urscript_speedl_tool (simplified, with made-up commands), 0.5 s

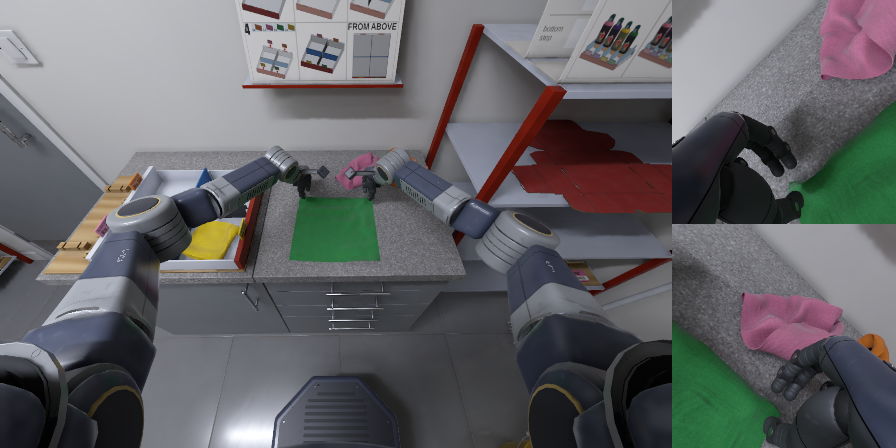R 112 596 592, 0 100 0, -12 0 99, 23, tips 16 28 124, 24 66 125, 6 67 125, -10 40 66, -21 39 59. L -107 595 598, 0 100 0, -12 0 -99, 21, tips 15 -30 123, 24 -66 125, 6 -66 125, -10 -40 65, -21 -39 59. Base. Head 0 52. Camera 634, 0 79 61, 100 0 0

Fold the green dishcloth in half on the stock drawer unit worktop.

right: speedl(in_tool([-0.001, 0.001, 0.039, -0.01, -0.01, -0.01]), a=5)
right: rq_move(184)
right: set_thumb([0.000, 0.000, 0.000])
right: set_index([0.000, 0.000, 0.000])
right: set_middle([0.000, -0.003, 0.001])
right: set_ring([0.000, 0.000, 0.000])
right: set_little([0.000, 0.000, 0.000])
left: speedl(in_tool([0.001, -0.001, 0.039, 0.00, 0.00, 0.00]), a=5)
left: rq_move(187)
left: set_thumb([0.000, 0.000, 0.000])
left: set_index([0.000, 0.000, 0.000])
left: set_middle([0.000, 0.000, 0.000])
left: set_ring([0.000, 0.000, 0.000])
left: set_little([0.000, 0.000, 0.000])
set_base([0.000, 0.000, 0.000])
set_head([0.00, 0.00])
